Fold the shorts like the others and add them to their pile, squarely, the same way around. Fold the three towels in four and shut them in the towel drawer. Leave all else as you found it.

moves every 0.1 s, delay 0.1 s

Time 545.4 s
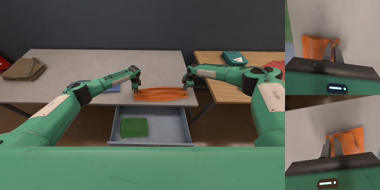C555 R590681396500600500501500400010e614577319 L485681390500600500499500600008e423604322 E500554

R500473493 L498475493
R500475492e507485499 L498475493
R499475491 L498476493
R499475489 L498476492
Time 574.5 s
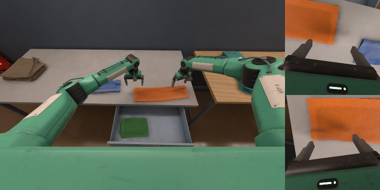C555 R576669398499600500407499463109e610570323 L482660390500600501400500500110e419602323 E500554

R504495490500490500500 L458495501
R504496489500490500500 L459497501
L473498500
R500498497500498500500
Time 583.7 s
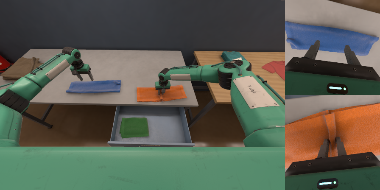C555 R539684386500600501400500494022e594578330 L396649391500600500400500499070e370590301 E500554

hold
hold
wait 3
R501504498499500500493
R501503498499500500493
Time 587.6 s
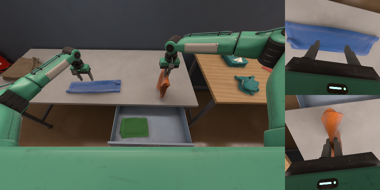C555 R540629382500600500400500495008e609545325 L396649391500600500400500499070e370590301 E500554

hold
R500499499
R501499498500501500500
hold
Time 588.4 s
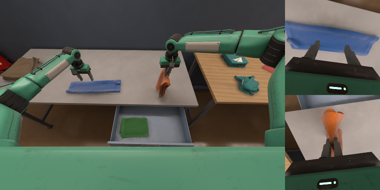C555 R541628382500600500400500496008e609545324 L395649391500600500400500499070e370590301 E500554

hold
hold
hold
hold
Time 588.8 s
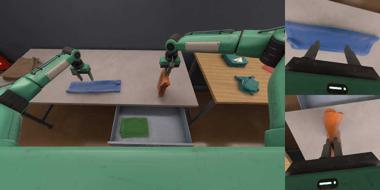C555 R541628382500600500400500496008e609545324 L396649391500600500400500499070e370590301 E500554

hold
hold
hold
hold
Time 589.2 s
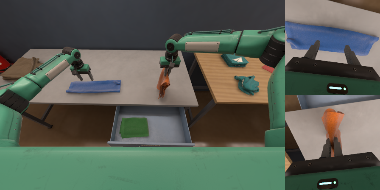C555 R540628382500600500400500496008e609545324 L396649391500600500400500499070e370590301 E500554

hold
hold
hold
hold
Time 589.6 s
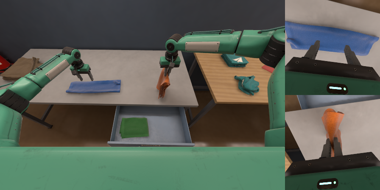C555 R541628382500600500400500496008e609545324 L396649391500600500400500499070e370590301 E500554

R511498492e505496497
R520497486500501499500
R525497483
R525497482500501499500
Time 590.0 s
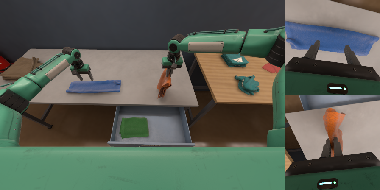C555 R546627378501600500400501497008e615542321 L396649391500600500400500499070e370590301 E500554

R524498482500501498500
R523499482
R522499482 L500499499
R522498482500501499500
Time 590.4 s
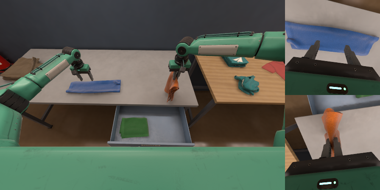C555 R554627372502600500400502497008e622542316 L395649391500600500400500499070e370590301 E500554

R522498482500501498500e515496487
R522498481499501498500e514496487
R522498481e516498485
R521499481500501499500
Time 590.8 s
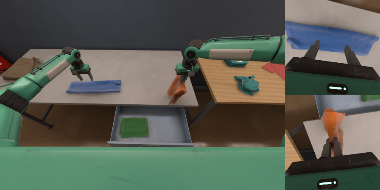C555 R564626365504600500400504498008e630541309 L395649391500600500400500499070e370590301 E500554

R521499481500501498500
R521499481500501498500
R521499481500501498500
R520499480
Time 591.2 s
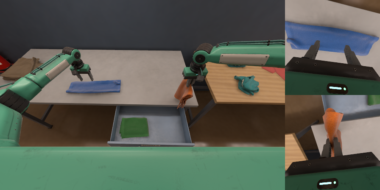C555 R573626357506600500400506499008e638541301 L395649391500600500400500499070e370590301 E500554

R521499479500501498500
R522500478500501497500
R522501476500501497500e512499481
R522502475500501497500
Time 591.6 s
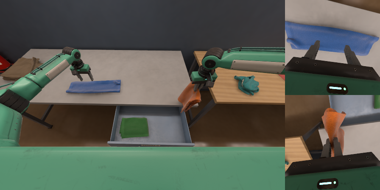C555 R582627348508600500400508500008e645542292 L395649391500600500400500499070e370590301 E500554

R521502475500501496500
R521504475499501496500e513510480
R520505477499501497500e513514479
R518506480500501497500e510513482
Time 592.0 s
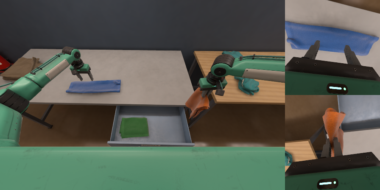C555 R591628338513599500401513501008e652544282 L395649391500600500400500499070e370590301 E500554

R515506483500501496500
R513507487500501496500
R511511492500501496500
R509515494500500495500
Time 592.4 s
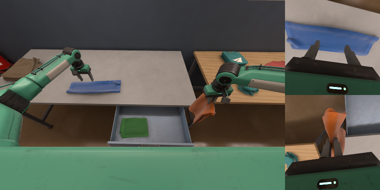C555 R598633331518598499402518502008e656549274 L395649391500600500400500499070e370590301 E500554

R508521495500500494500e499511506
R508525495500500494500e498513508
R508529496500500495500
R506530497501500495500
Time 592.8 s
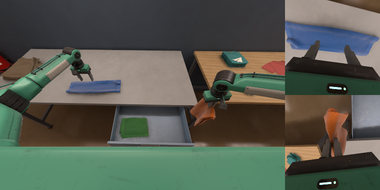C555 R602641329524597499403524502008e655553275 L395649391500600500400500499070e370590301 E500554

R504530497500500495500
R502527498500500496500
R497525498e493516513
R492524498e492517514
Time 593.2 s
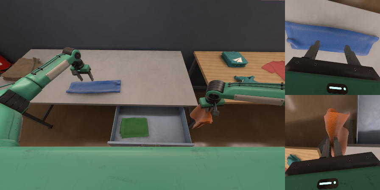C555 R604654329530595499405530502008e653557281 L395649391500600500400500499070e370590301 E500554

R487523499501500499500
R483521499
R481520499
R480518499500500499500
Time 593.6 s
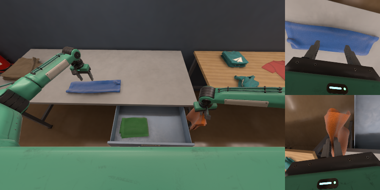C555 R598664329531595499405531503008e649563288 L395648391500600500400500499070e370590301 E500554

R479515499500500498500
R478513499500500497500
R477512499500500496500
R476511498500500496500
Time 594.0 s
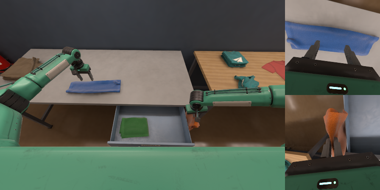C555 R590671329533594499406533503008e642568297 L395649391500600500400500499070e370590301 E500554

R476511499500500496500e475512525
R477511499500500495500e472512526
R477510499500499492500e468514527
R478510499500499490500e464516527
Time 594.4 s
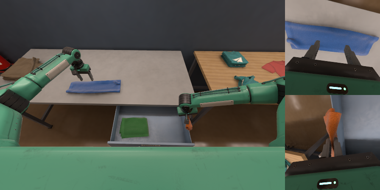C555 R578677328540591499409540503008e628576310 L395649391500600500400500499070e370590301 E500554

R478510499500500490500
R478510499500500490500
R478510499500500489500
R478510499500500489500
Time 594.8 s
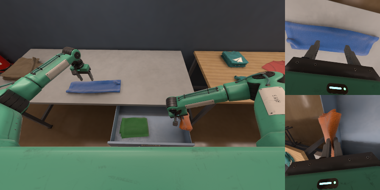C555 R569682328554584498416554502008e612584319 L395649391500600500400500499070e370590301 E500554

R478511499500500491500
R478511499500500493500
R478512498500499494500e465515509
R478512499500499495500e465515507
